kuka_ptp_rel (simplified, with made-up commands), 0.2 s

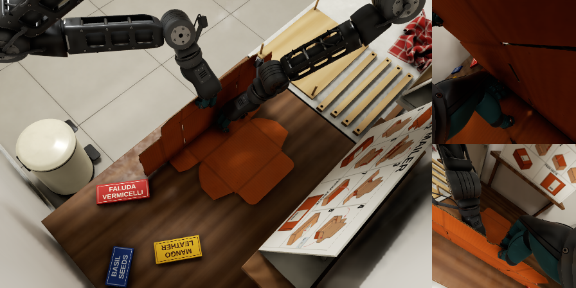R joints -34 53 -56 144 149 69 -115, 116 -132 208, -14 -1 -99, 97 21 -14, 0, tips 14 35 123, 20 47 124, 4 49 122, -12 49 122. L joints 40 22 -120 94 21 -25 13, 134 -31 19, 0 4 -100, 15 99 4, 50, tips 15 -14 125, 21 -79 126, 4 -80 126, -12 -80 122. Torso joints 599. Base. Camera 580 -443 1079, -34 27 -90, 53 84 5

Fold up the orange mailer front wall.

R: PTP_REL {A1 -3.47, A2 2.05, A3 -1.33, A4 -0.76, A5 -7.73, A6 -2.80, A7 4.75}
L: PTP_REL {A1 -0.15, A2 -0.08, A3 0.05, A4 -0.06, A5 -0.09, A6 -0.04, A7 0.04}
L: GRIP(52.3)
